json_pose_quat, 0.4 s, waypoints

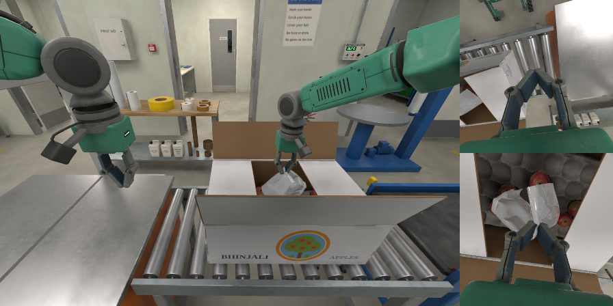R 613 -176 1035, 0 0 -100, 1 100 0, 2. L 425 219 1146, 0 0 -100, 1 100 0, 0. Base. Head 0 31. Camera 134 1 1390, 86 0 -52, 0 -100 0
{"right": {"position": [0.613, -0.176, 1.035], "rotation": [0.002, -0.006, -1.000, 0.001], "gripper": 0.002}, "left": {"position": [0.425, 0.219, 1.146], "rotation": [0.000, 0.003, 1.000, -0.002], "gripper": 0.000}, "base": [0.000, 0.000, 0.000], "head": [0.001, 0.539]}

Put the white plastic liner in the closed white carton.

{"right": {"position": [0.613, -0.176, 0.943], "rotation": [0.000, -0.006, -1.000, 0.000], "gripper": 0.000}, "left": {"position": [0.425, 0.219, 1.145], "rotation": [0.000, 0.003, 1.000, -0.001]}}
